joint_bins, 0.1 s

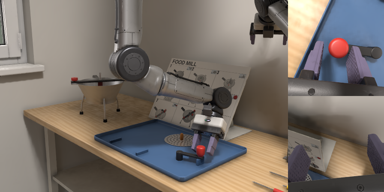R joints -2 16 -34 138 -15 -90 34, 385 -132 377, 72 -1 -70, -1 -100 0, 94. L joints -10 4 -47 81 17 -102 -143, 88 27 50, -59 11 -80, 19 98 0, 40. Torso joints 775. Base. Camera -881 -168 447, 90 37 -23, 37 -93 0

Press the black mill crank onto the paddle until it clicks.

128 128 128 128 128 128 128 255 128 128 128 128 128 128 128 113 128 128 128 128
